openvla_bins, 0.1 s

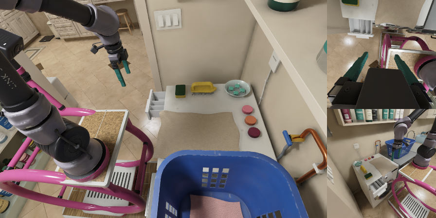R -174 -146 768, 13 64 76, -9 77 -63, 80. Camera 1639, -13 -64 -76

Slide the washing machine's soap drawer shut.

128 128 128 128 128 128 255
